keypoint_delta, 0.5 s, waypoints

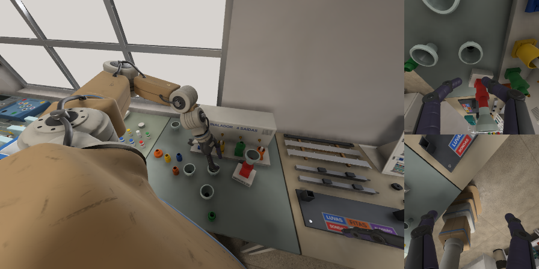R 369 376 -12, -9 99 -5, 45 0 -89, 126, tips 0 -74 146, 0 74 147. L 70 496 323, 42 90 -13, 31 -1 95, 36, tips 0 27 146, 0 -26 147. Base. Head 48 45. Camera 612, 0 72 70, 100 0 0

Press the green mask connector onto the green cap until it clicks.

R500500500t500500500i500500500 L497520419498493411430492451t500500500i500499500 B500500500
